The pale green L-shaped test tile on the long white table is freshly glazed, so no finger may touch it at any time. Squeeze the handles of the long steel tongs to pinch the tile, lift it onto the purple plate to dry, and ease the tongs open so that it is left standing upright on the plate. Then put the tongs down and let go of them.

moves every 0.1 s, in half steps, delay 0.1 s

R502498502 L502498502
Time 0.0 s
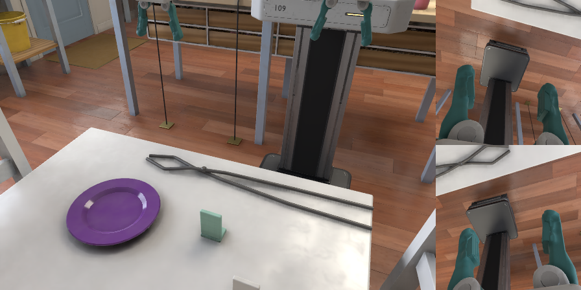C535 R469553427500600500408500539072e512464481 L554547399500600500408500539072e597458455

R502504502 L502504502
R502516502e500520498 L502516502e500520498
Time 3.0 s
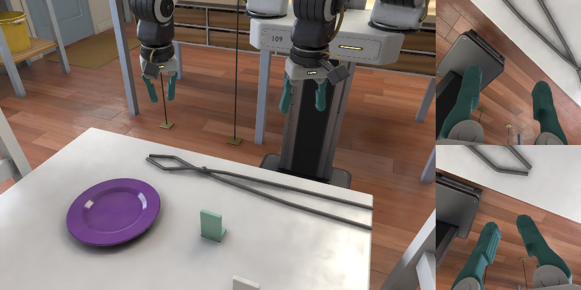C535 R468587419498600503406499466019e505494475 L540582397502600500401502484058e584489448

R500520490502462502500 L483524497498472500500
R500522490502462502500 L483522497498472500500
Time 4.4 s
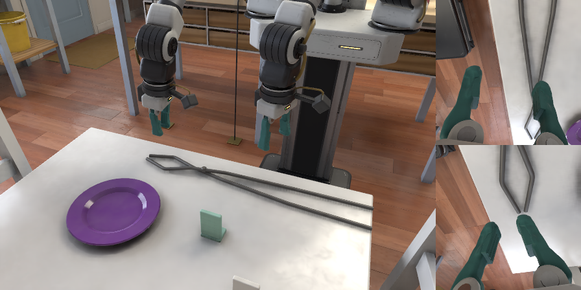C535 R466604413493600504472502404019e498507469 L528599395503600500434502425058e570505446

R501514496500474502500 L494516499500480500500
R502508498500482500500 L496510501500486500500
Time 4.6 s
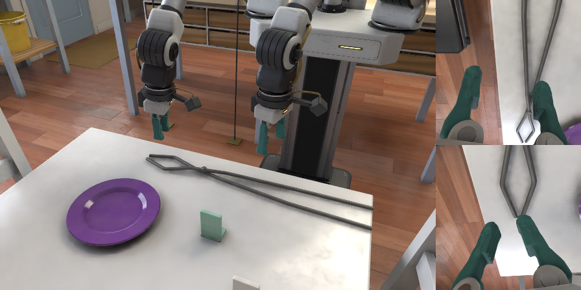C535 R466605412492600504482502402019e498508469 L527601395503600501440502420058e569507445

R502502500500490500500
L500500502498498502500
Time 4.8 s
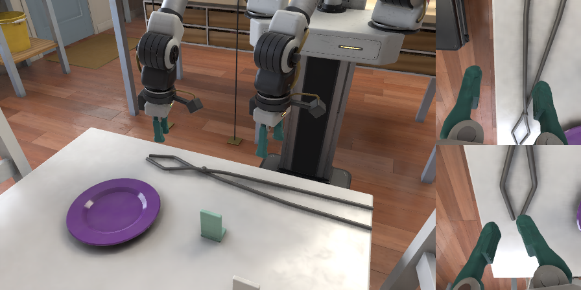C535 R466606412492600503487502401019e497508469 L526602394503600501443502418058e569508445

hold
hold
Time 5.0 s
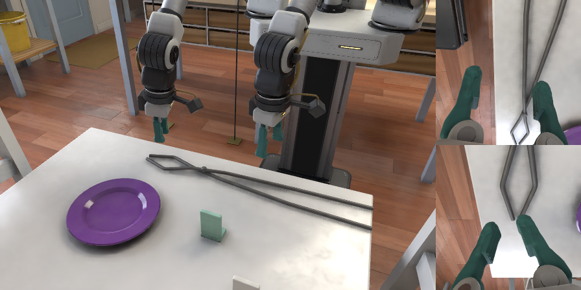C535 R466606412492600503487502401019e497508469 L526602395502600500443501418058e569508445

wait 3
R504496501 L504496501
hold
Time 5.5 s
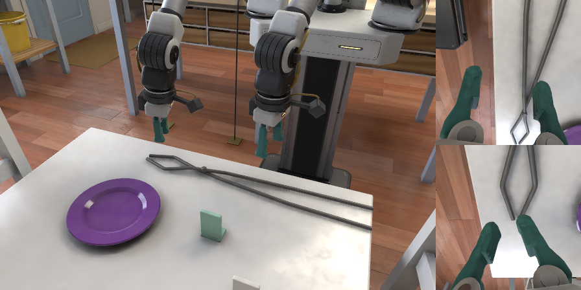C535 R466606412492600503487502401019e497508469 L527602395502600500443501418058e569507445

hold
hold
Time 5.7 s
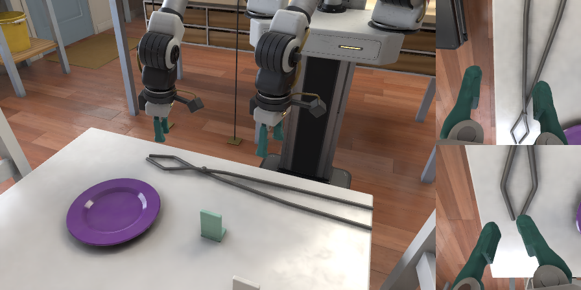C535 R466606412492600503487502401019e497508469 L527602395502600500443501418058e569507445

R503504504
R503514504
R505530503500502500500
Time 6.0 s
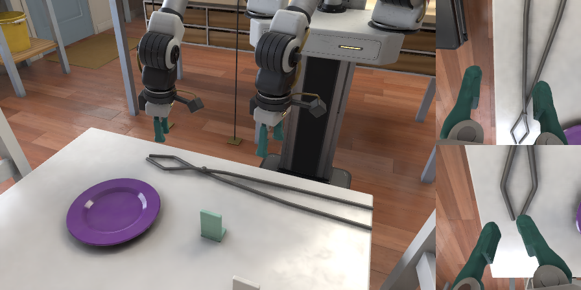C535 R467607412492600503487502401019e497509469 L527602395502600500443501418058e569507445

R504542501
R505550503
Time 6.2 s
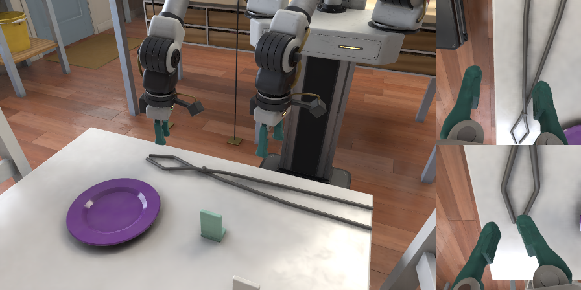C535 R467610412492600503486502401019e497511467 L527602395502600500443501418058e569507445

R503550504
R502538502
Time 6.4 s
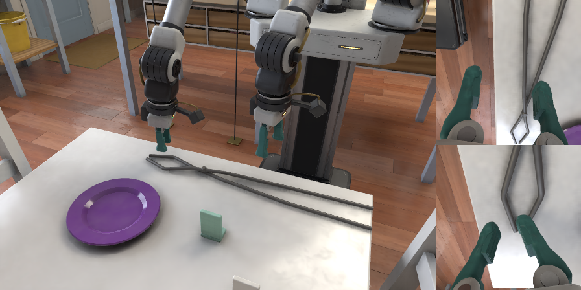C535 R467616412492600504486503401019e496515466 L527602394502600500443501418058e569507445

R502524502
R506508509498502500500
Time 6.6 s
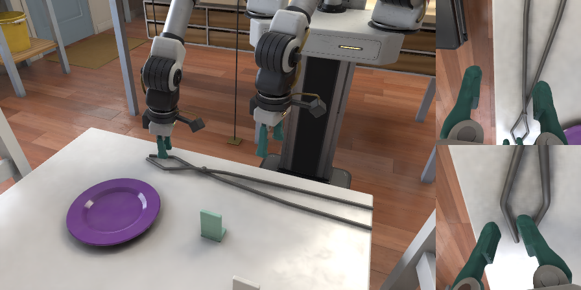C535 R467620412492600504486503401019e496517465 L527602395502600500443501418058e569507445

R512500520500506500500
R520496537500510500500
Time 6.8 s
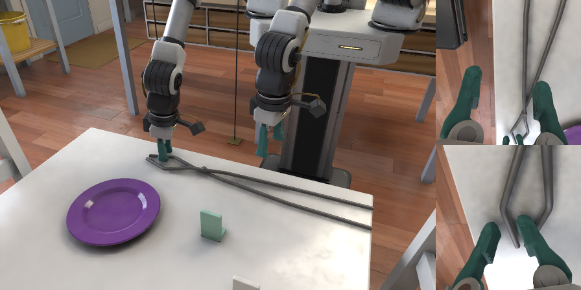C535 R467621414492600503485502401019e496516466 L527602394502600500443501418058e569507445

R529496549500514502500
R535498558500516500500
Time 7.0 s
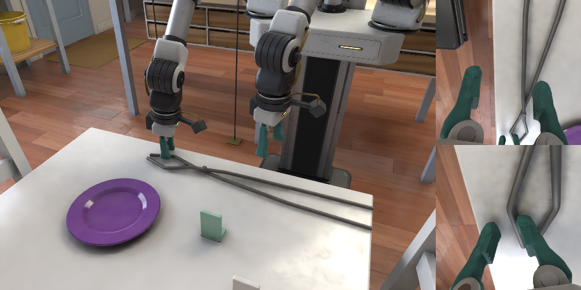C535 R469620417492600504481502402020e497512467 L527602394502600500443501418058e569507445

R537498560500516500500
R533498552500514500500
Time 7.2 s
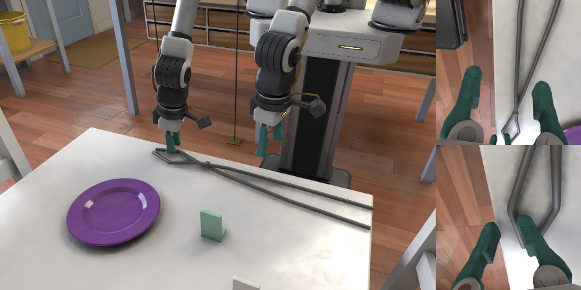C535 R473620423492600504475502403020e498508468 L527602395502600500443501418058e569507445

R529500539502510500500
R517504523502506500500
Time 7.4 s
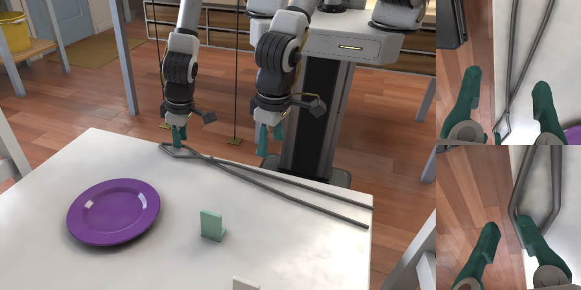C535 R476620429492600504470501405020e500505469 L527602395502600500443501418058e569507445

R508510509
R502514502
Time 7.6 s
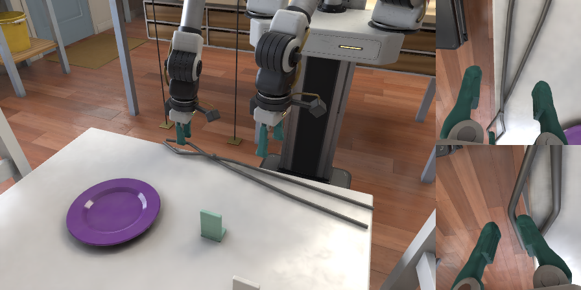C535 R477621430493600504469502405019e500505469 L527602395502600500443501418058e569507445

R502516500500500500480
R502514502
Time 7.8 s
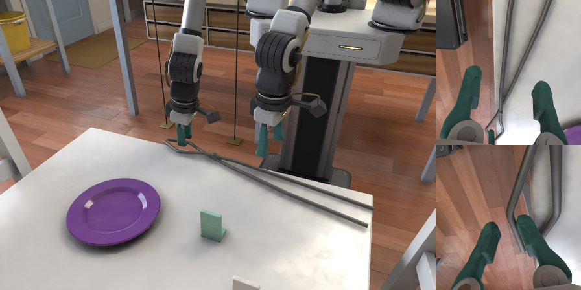C535 R477622430493600504469502405019e500506468 L527602394502600500443501418058e569507445

hold
hold
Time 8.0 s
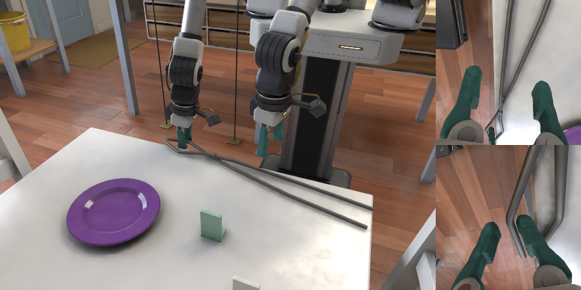C535 R477624430493600505469502405019e500507468 L527602394502600500443501418058e569507445

hold
R500498502
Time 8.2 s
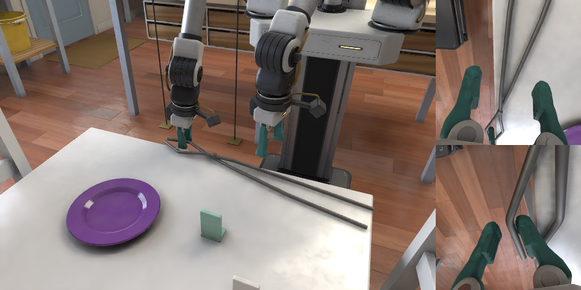C535 R477624430493600505469502405001e500507468 L527602395502600500443501418058e569507445

hold
hold
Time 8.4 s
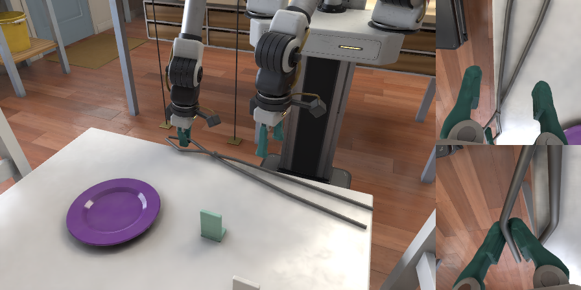C535 R477624430493600505469502405000e499507468 L527602394502600500443501418058e569507445

R502496500
hold
hold
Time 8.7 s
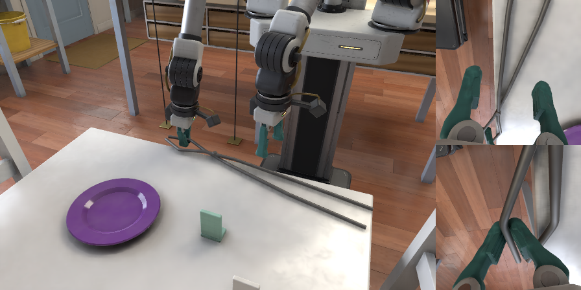C535 R477624430493600504470502405000e499507468 L527602395502600500443501418058e569507445

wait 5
R502486502500502502500
R503474504503502505500 L502500502
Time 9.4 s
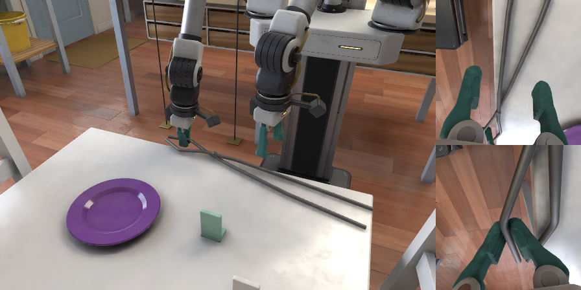C535 R477623430492600505469502405000e500507468 L527602394502600500443501418058e569507445

R502454508504504511500 L504502501
R502436512505504515500 L504502501
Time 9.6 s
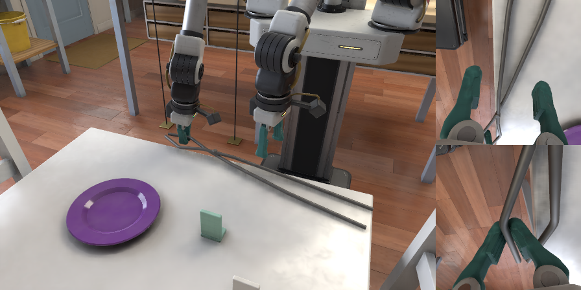C535 R477620431489599506469502405000e502504468 L527602394502600500443501418058e569507445

R504424511508504517500 L504502501
R507422513508502519500 L502502502
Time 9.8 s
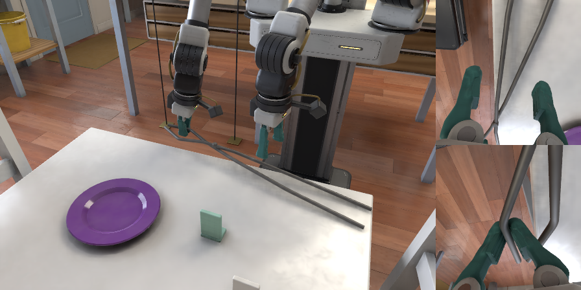C535 R477611432482598509467503406000e507498469 L527602395502600500443501418058e569508445

R506426511508502519500 L502504502500502500500
R508430509508502517500 L502504500
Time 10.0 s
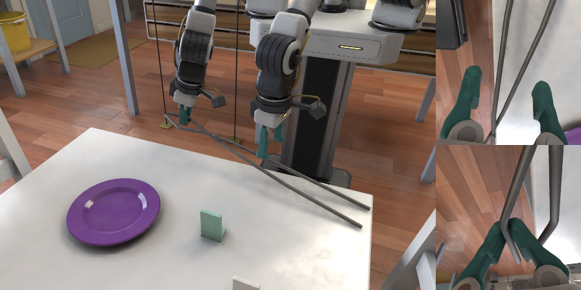C535 R478604433476596511467502406000e512493471 L527603395502600500442502418058e569508445

R507446505507502513500
R505464503506502509500
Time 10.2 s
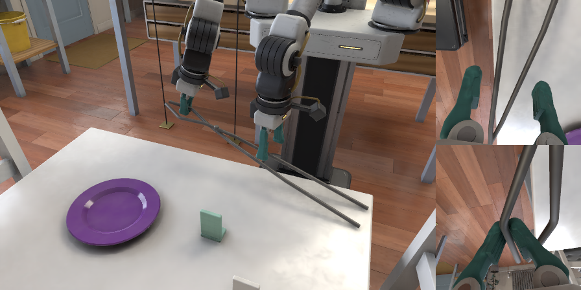C535 R478600433473595513466503406000e516490472 L527603394502600500442502418058e569508445

L502498502
R502492502
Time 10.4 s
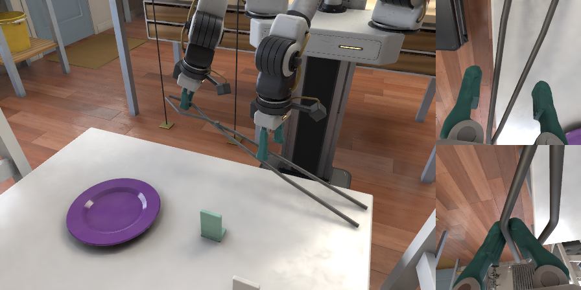C535 R479598433471595514466504406000e517489473 L527603394502600500442502418058e569508445

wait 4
R500498502
hold
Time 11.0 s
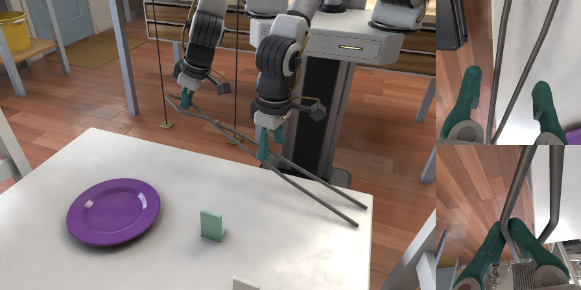C535 R479598433471595514466504406000e517489473 L527603394502600500442502418058e569508445

hold
hold
L498512502
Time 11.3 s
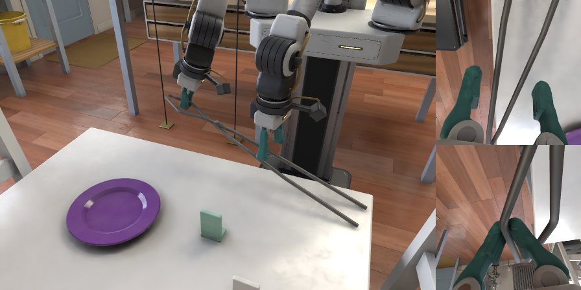C535 R478598433471595514466504406000e517489473 L527603394502600500442502418058e569508445

R502496502 L496526501
L496546501
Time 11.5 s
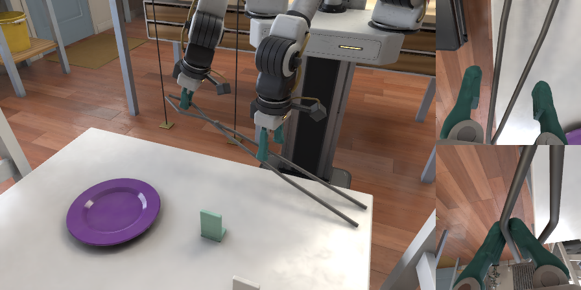C535 R478598433471595514466504406000e517489473 L527605394502600500442502418058e568510444

L500556500500502502500
L502556502
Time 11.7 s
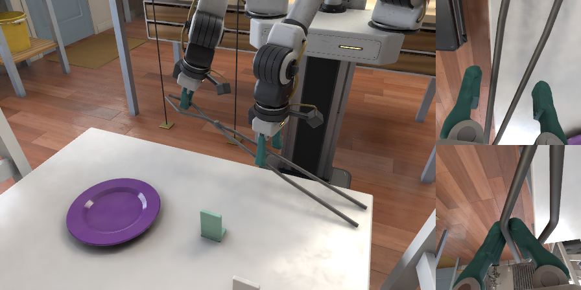C535 R478598433471595514466504406000e517489473 L526612394502600501442502419058e567514443

L502548502
L503532504
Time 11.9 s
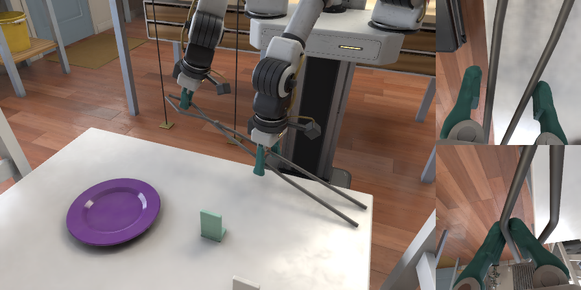C535 R478598433471595514466504406000e517489473 L526616394502600501441502419058e566518442

L502518502
hold
